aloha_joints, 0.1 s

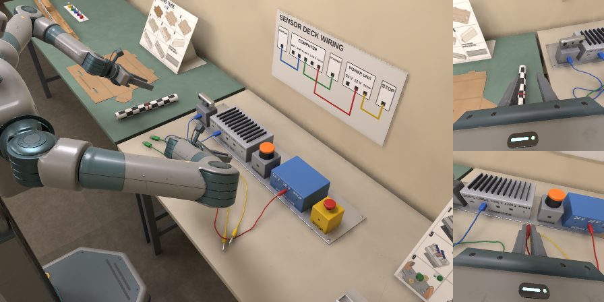R joints 81 43 -115 122 11 -70 -77, 661 -189 92, 78 5 -62, 7 -100 0, 11. L joints 85 65 -108 134 20 -67 -90, 611 318 165, 76 1 -65, 1 -100 0, 45. Torso joints 742. Base. Camera 43 -1052 1100, 43 60 -68, 81 -59 -1
[1.484, 1.128, -1.889, 2.335, 0.350, -1.172, -1.568, 0.35, 1.419, 0.742, -2.005, 2.124, 0.199, -1.220, -1.350, 0.09, 0.742, 0.000, 0.000, 0.000]

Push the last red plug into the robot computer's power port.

[1.484, 1.128, -1.889, 2.337, 0.350, -1.172, -1.568, 0.35, 1.395, 0.633, -1.973, 1.992, 0.268, -1.236, -1.331, 0.00, 0.742, 0.000, 0.000, 0.000]
